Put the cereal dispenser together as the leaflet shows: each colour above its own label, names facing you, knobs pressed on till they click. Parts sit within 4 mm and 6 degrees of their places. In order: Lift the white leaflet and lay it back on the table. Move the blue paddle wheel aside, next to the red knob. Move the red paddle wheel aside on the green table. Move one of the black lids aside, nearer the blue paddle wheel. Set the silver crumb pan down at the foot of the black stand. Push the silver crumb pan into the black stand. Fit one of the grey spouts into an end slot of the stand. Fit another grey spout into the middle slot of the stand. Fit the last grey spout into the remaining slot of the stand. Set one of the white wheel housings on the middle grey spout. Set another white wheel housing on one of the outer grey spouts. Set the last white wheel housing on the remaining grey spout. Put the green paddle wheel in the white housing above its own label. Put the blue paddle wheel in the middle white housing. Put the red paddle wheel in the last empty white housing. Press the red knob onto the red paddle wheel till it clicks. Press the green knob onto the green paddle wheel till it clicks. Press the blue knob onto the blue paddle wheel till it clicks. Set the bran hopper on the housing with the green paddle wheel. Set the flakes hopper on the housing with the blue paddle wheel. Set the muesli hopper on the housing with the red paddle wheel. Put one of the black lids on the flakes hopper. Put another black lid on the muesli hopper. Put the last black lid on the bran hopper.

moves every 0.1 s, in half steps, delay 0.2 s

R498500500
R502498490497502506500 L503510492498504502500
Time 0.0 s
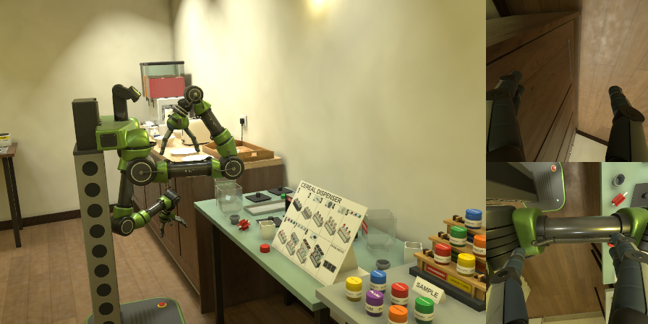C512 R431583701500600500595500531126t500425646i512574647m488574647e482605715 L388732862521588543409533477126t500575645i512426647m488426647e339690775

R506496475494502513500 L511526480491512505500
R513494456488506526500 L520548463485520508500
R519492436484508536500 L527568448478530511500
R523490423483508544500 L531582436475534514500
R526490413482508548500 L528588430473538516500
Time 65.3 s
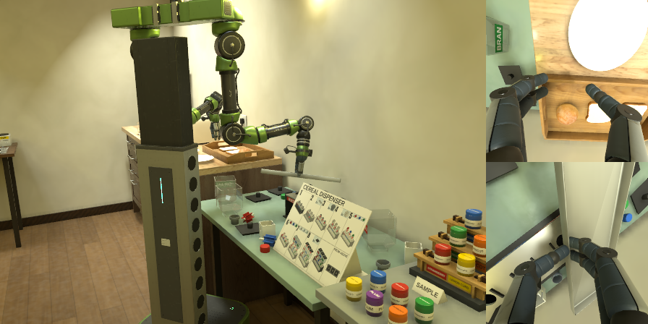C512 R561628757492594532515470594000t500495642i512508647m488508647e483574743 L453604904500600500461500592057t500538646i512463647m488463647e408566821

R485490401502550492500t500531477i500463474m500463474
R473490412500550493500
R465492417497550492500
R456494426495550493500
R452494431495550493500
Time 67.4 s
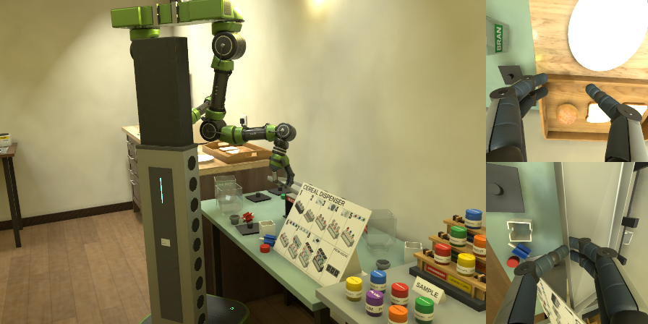C512 R541631719525596511587473540000t500495642i512507647m488508647e462571752 L453604904500600500461500592057t500538646i512463647m488463647e408566821

R460588488491500516500t500530480i500462472m500462472
R470602489493500517500
R484606494491500516500
R497598499494500512500
R504584502494500509500
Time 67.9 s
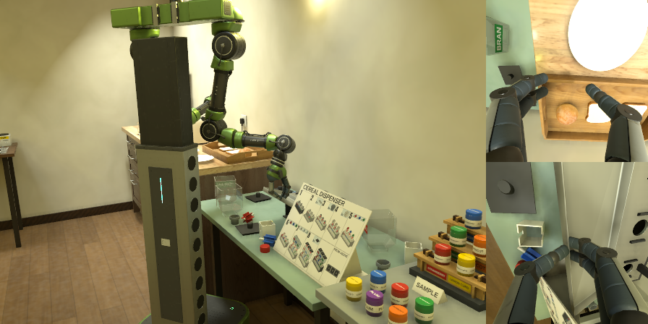C512 R535648718514599506590485541000t500495642i512507647m488507647e464571750 L452604904500600500461500592057t500538646i512463647m488463647e408566821

R506556501
hold
R500508500t500529481
hold
hold
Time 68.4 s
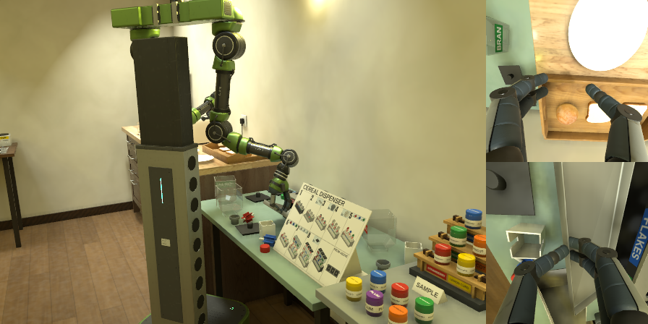C512 R536659718509599504590490542000t500495642i512507647m488507647e469572748 L453604904500600500461500592057t500538646i512463647m488463647e408566821

R509498499502494499500
R519498496502490499500
R526500492502490499500
R524502489
R517512493503498493500
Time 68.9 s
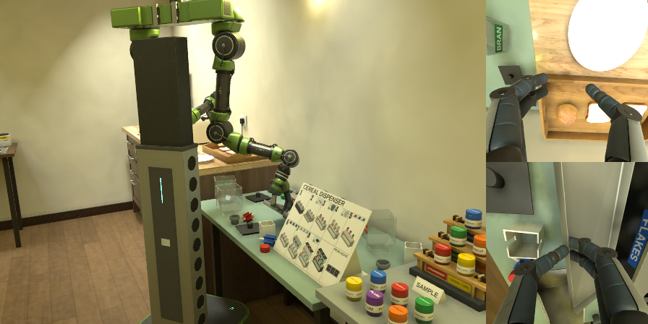C512 R538659718509599504589490545000t500495642i512507647m488507647e471573747 L452604904500600500461500592057t500538646i512463647m488463647e408566821

R513522501505502489500
R513530508505506487500
R512534514507506485500i500461471m500463472
R516536516507506483500
R520538518509504482500
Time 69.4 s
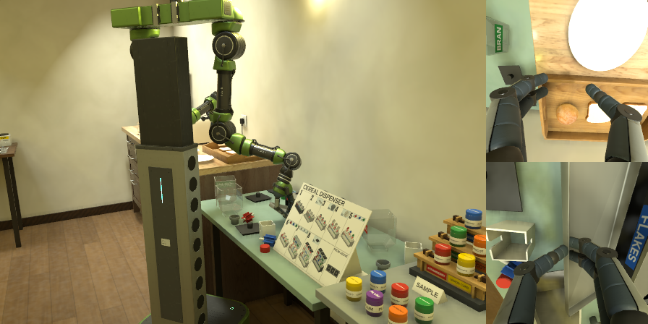C512 R541664718514599506589484543000t500494643i512508647m488506646e473573746 L452604904500600500461500592057t500538646i512463647m488463647e408566821

R519542516507502483500
R516546513507502485500
R510548510
R506548505t500530481i500460469m500466473
R502546503501498497500
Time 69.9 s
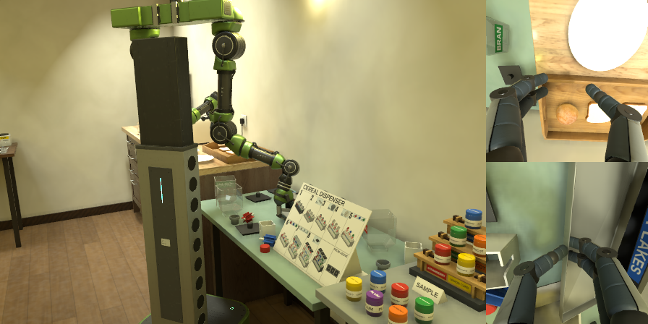C512 R545672721524597510588474539000t500494643i512508647m488504646e475573746 L452604904500600500461500592057t500538646i512463647m488463647e408566821

R501540502
R500528500
hold
hold
Rt500532480m500467475
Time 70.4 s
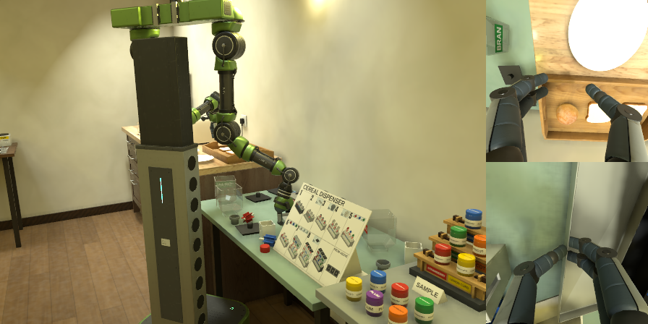C512 R545680722525596511588473539000t500493643i512508647m488503645e478573745 L453604904500600500461500592057t500538646i512463647m488463647e408566821

hold
hold
R500486500
R500474500500498500500
R498460501
R496454501
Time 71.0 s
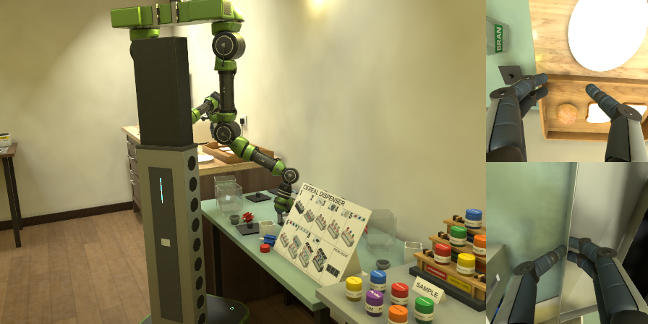C512 R545679722525596511588473539000t500493644i512508647m488503645e478573745 L452604904500600500461500592057t500538646i512463647m488463647e408566821

R491448501501500502500
R484446501501502504500i500460468m500467475
R481446501497504509500
R476448500493506515500
R472454495491504516500
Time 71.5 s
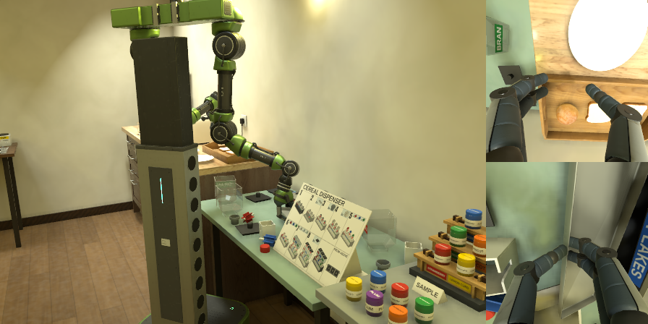C512 R544669722522597510589476538000t500493643i512508647m488504646e473573746 L453604904500600500461500592057t500538646i512463647m488463647e408566821

R470462492493504517500
R468470488495502513500
R469478487495500511500m500465473
R476486490497500507500
hold
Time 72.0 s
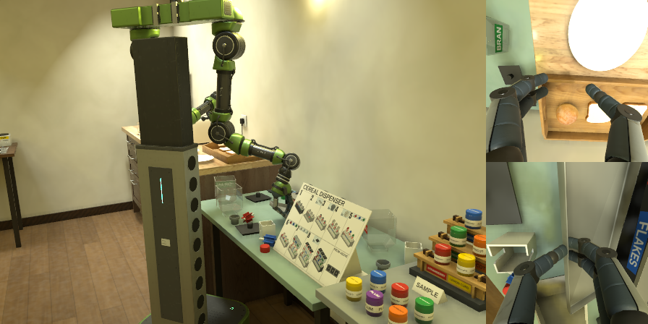C512 R538662720511599505592488537000t500493643i512506646m488505646e471573747 L453604904500600500461500592057t500538646i512463647m488463647e408566821

hold
hold
hold
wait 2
R500498507496494498500
R501498516495490496500
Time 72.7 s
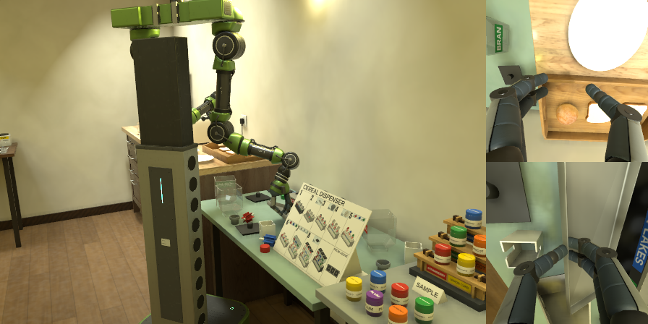C512 R537662720510599504592490537000t500493643i512506646m488505646e471573747 L453604904500600500461500592057t500538646i512463647m488463647e408566821

R502502520494488495500
R504506519498490494500
R511512512500492490500t500531481m500464472
R517520507505492487500
R524526503507492483500
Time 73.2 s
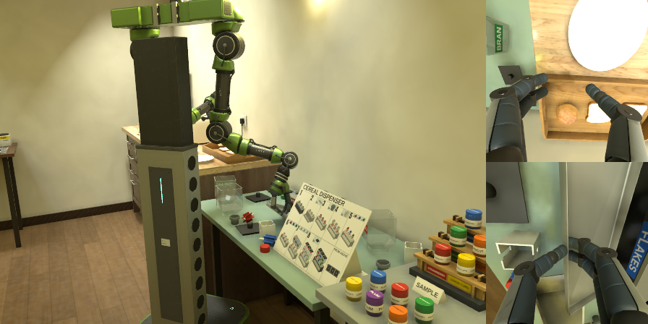C512 R538663723512599502590488543000t500493643i512507646m488505646e469572746 L452604904500600500461500592057t500538646i512463647m488463647e408566821

R528532502509492482500
R529538504509492482500
R525544505507494483500
R518546505
R509548503
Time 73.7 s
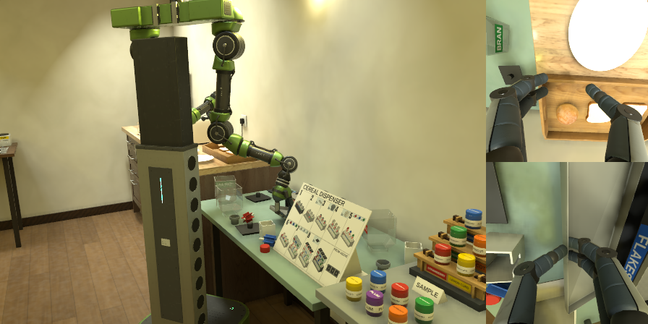C512 R543670724522597508586477546000t500493643i512507646m488505646e471573746 L453604904500600500461500592057t500538646i512463647m488463647e408566821

R504546502
R503540501
R500528500
hold
hold
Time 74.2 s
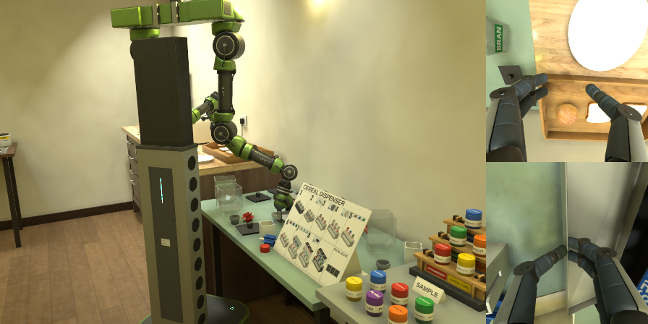C512 R545678724525597509585474546000t500493644i512506646m488505646e476573745 L453604904500600500461500592057t500538646i512463647m488463647e408566821

R497502499
hold
hold
Rt500525486i500469478m500472481
Rt500509496i500488494m500490495
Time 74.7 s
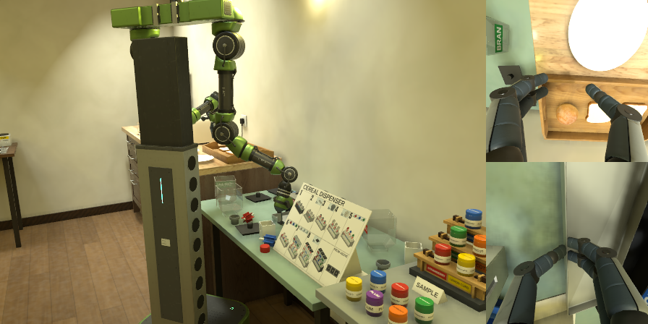C512 R545679724525596509585474546000t500492644i512506646m488505646e476573745 L453604904500600500461500592057t500538646i512463647m488463647e408566821

Rt500499500i500501500m500501500
Rt500498500i500502500m500502500
Rt500497500i500503500m500503500
Rt500496499i500503499m500503499
Rt500493501i500507500m500509500
Rt500493501m500508500
Rt500497501
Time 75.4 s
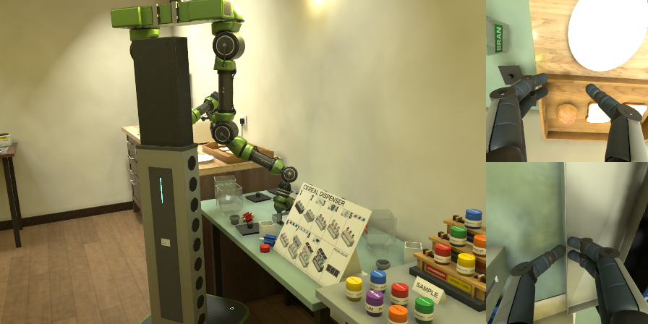C512 R545679724525596509585474546004t500488644i512510646m488509646e476573745 L452604904500600500461500592057t500538646i512463647m488463647e408566821

Rt500499501
R499496498
R495482496499498503500
R491468494498494504500
R494466492493484505500
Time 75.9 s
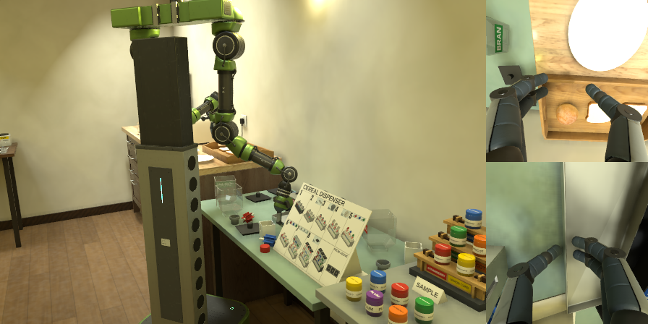C512 R545679724525596509585474546016t500483645i512516647m488516646e476573745 L452604904500600500461500592057t500538646i512463647m488463647e408566821

R496472491488474508500
R500482490484464509500
R502488489482458510500
R504492488481456508500
R502494489480454506500
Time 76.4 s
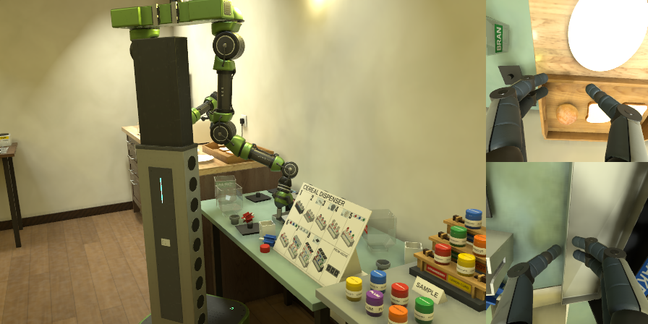C512 R544674723519598506578481559016t500483645i512516647m488516646e474573745 L452604904500600500461500592057t500538646i512463647m488463647e408566821

R499496488479454505500
R495496489480454502500
R493498490480454499500
R490498490482454498500
R490500490481454496500
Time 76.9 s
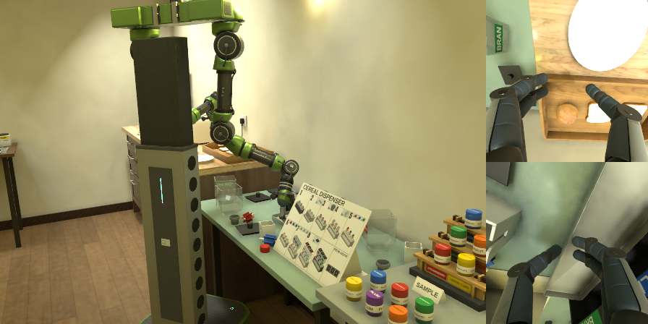C512 R544673720515599498557493582016t500483645i512516647m488516646e472573744 L453604904500600500461500592057t500538646i512463647m488463647e408566821

R489500491482454495500
R489502491481454494500
R486502490481454494500
R486504490481454494500
R486504490483452493500
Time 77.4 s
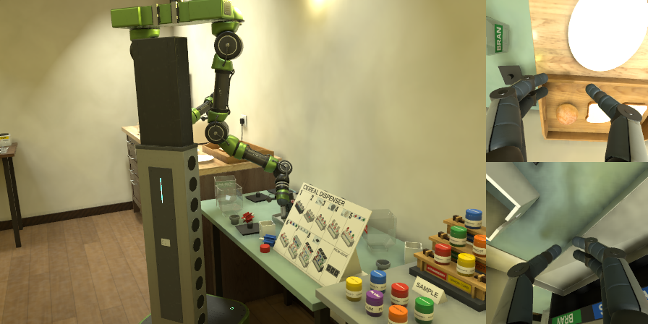C512 R543673719519598491530503595016t500483645i512516647m488516646e465572744 L452604904500600500461500592057t500538646i512463647m488463647e408566821

R486506490483452493500
R484508491483454493500
R485512493484458494500
R489518495487464495500
R499526498492476496500
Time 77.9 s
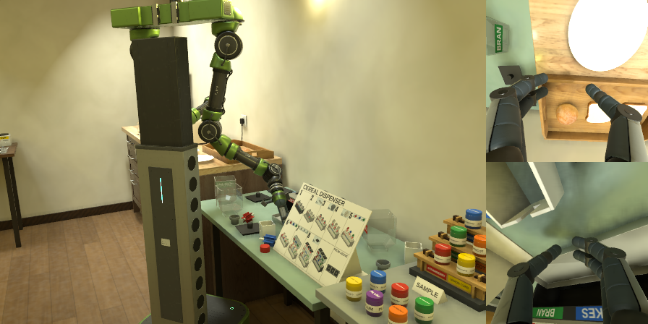C512 R540675717527595487499514599016t500483645i512516647m488516646e457570744 L452604904500600500461500592057t500538646i512463647m488463647e408566821

R508530504495486496500
R521524510
R529514514
R535504515
R540498516
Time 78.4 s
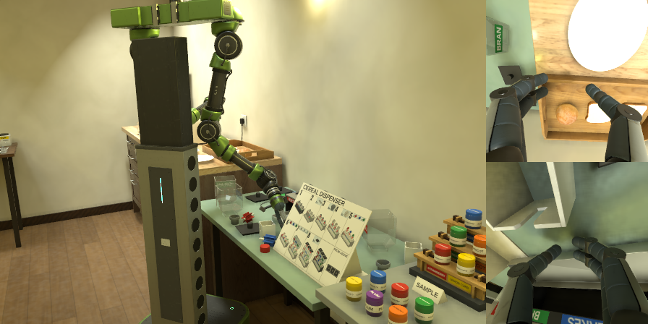C512 R542679718531594486486519597016t500483645i512516647m488516646e460570743 L452604905500600500461500592057t500538646i512463647m488463647e408566821

R544498518
R548498520m500500501
R549498522
R549498522m500500501
R548498520
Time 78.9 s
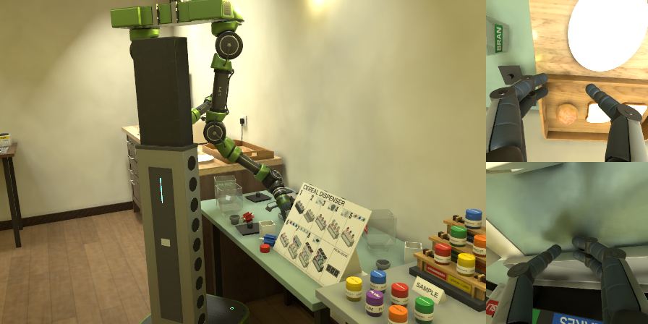C512 R550679721531594486486519597015t500483645i512516647m488515647e467572741 L452604904500600500461500592057t500538646i512463647m488463647e408566821

R544498521m500501500
R536498517
R528498512m500502500
hold
hold
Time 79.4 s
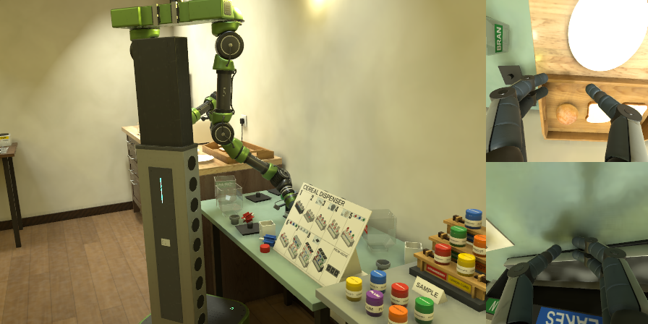C512 R558679725531594486486520597015t500483645i512516647m488515647e474573741 L452604904500600500461500592057t500538646i512463647m488463647e408566821

R504498502
Rm500503501
hold
Rm500504501
R502496499
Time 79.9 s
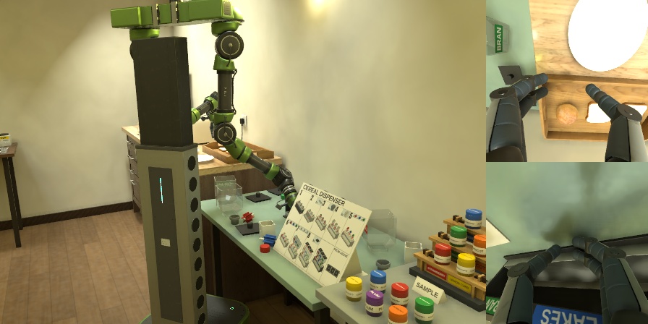C512 R559679725531594486486519597015t500483645i512516647m488514646e475573741 L452604904500600500461500592057t500538646i512463647m488463647e408566821

R488486494m500505501
R476470487500500500500
R465438485499500503500
R460410484497500509500m500501500
R467404491493500522500m500498500
R473414499489500534500
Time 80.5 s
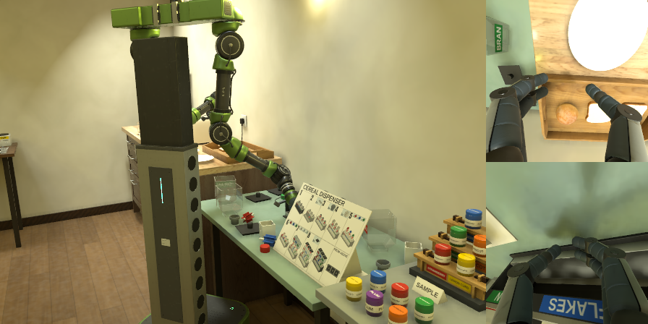C512 R555672724529594485486520597017t500483645i512516647m488519647e467572741 L453604905500600500461500592057t500538646i512463647m488463647e408566821

R481428511486500543500
R485436520486500546500t500496500i500504500m500503500
R491434533487500548500t500487500i500513500m500512500
R495432542488498550500t500480500i500520500m500519500
R506426561490496548500
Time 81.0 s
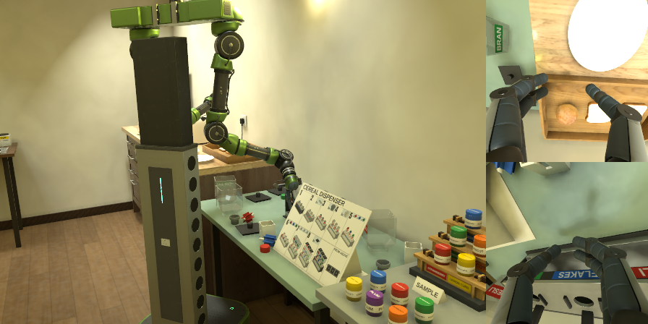C512 R551656726502597476479523595030t500475646i512523647m488523647e467572739 L453604905500600500461500592057t500538646i512463647m488463647e408566821

R516424579493494546500
R525428597499490537500
R532434609504486527500
R533442615510482515500
R536448619513478505500
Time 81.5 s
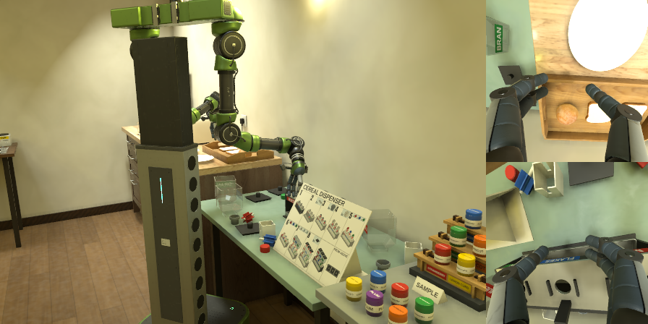C512 R553644740480594473469520593056t500463646i512536647m488536647e481574741 L452604904500600500461500592057t500538646i512463647m488463647e408566821

R535452621518476498500
R536454623520474494500
R535454624523474491500
R535456624524474489500
R535458624525474487500
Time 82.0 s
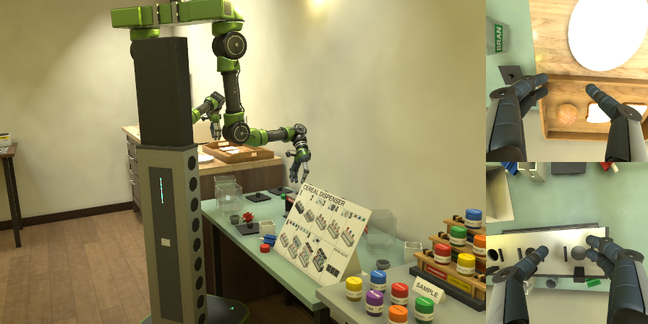C512 R561634764484596479455511588056t500463646i512536647m488536647e489573746 L452604904500600500461500592057t500538646i512463647m488463647e408566821

R534458623524474486500
R534458623524472486500
R531458619524472486500
R529462606521476488500
R523468586518482490500
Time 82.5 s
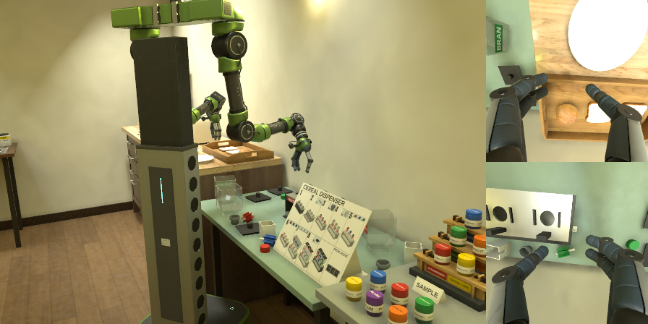C512 R569626791496600494439502579056t500463646i512537647m488536647e494573751 L453604904500600500461500592057t500538646i512463647m488463647e408566821

R514480556512488492500
R506488530
hold
hold
R499498498
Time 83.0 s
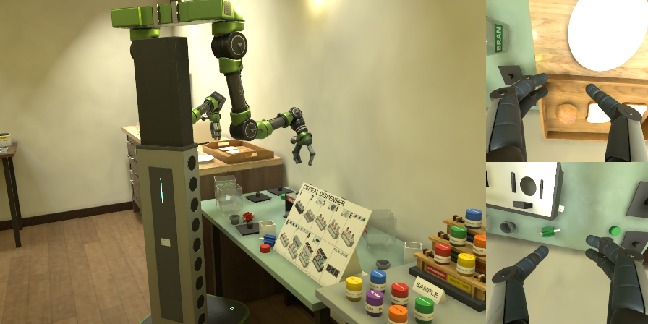C512 R571623800500600500433500575056t500463646i512537647m488536647e496572754 L453604905500600500461500592057t500538646i512463647m488463647e408566821

hold
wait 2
B499498498
B498492491
B496482480
B493472469
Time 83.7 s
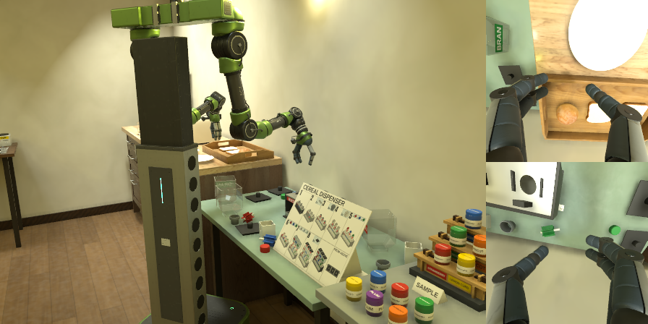C512 R572623798500600500434500575056t500463646i512537647m488536647e497572753 L454604904500600500462500592057t500538646i512463647m488463647e409566820

B490463459
B488455450
B486448442
B484443436
B482440431
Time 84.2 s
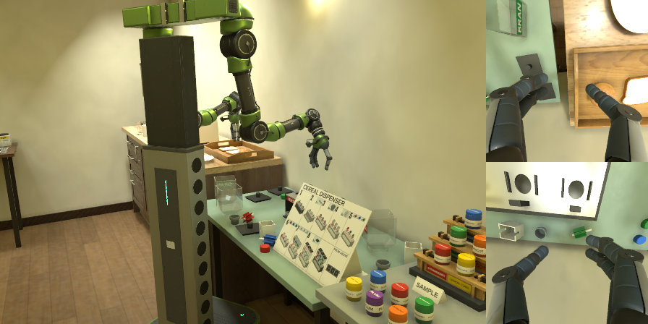C512 R594623761500600500446500584056t500463646i512537647m488536647e512572728 L493604884500600500477500597057t500538646i512463647m488463647e435566808

B481438428
B481436427
B481436428
B482438430
B483442433
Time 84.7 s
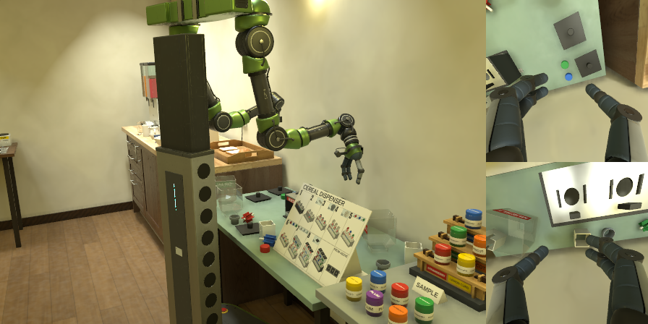C512 R616623688500600500472500596056t500463646i512537647m488536647e527572683 L553604833500600500504500600057t500538646i512463647m488463647e473566780

B485446438
B487452446
B489459454
B491468464
B494477473
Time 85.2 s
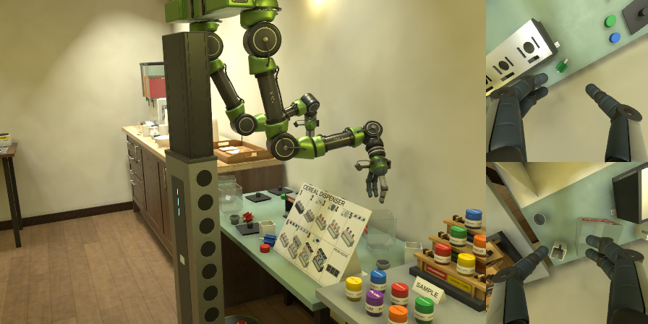C512 R619623637500600500490500599056t500463646i512537647m488536647e531572644 L584603791500600500523500597057t500538646i512463647m488463647e498566750

B497487485
hold
hold
hold
hold
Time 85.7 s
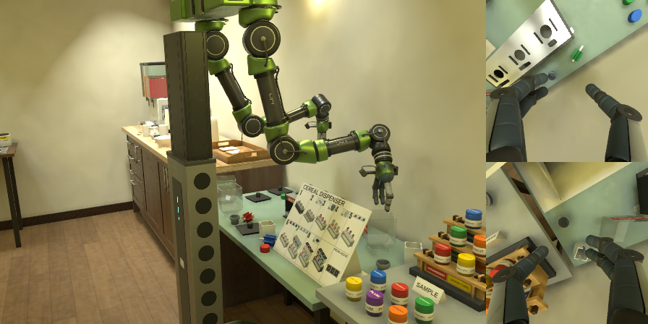C512 R618623624500600500495500600056t500463646i512537647m488536647e531572634 L591604780500600500528500596057t500538646i512463647m488463647e504566742

hold
hold
hold
hold
hold
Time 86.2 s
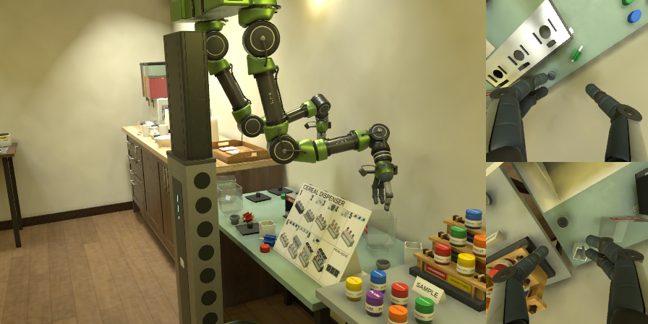C512 R618623623500600500495500600056t500463646i512537647m488536647e531572634 L591603779500600500528500596057t500538646i512463647m488463647e504566742

hold
R498520499
R497546497
R498576493500502500500
R498596493
